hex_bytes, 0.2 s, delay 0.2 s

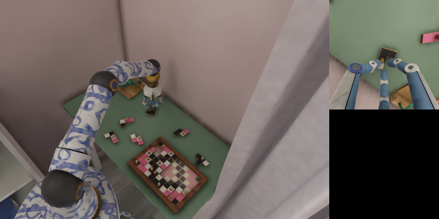R -35 970 839, 0 100 -1, -90 0 43, 19, tips 0 -17 147, 15 9 147, -15 9 147. Base. Camera 1784, 2 77 64, 100 -3 0

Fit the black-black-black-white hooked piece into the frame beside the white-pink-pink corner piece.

800801807800800800DDD800800800800800800800800800800800800
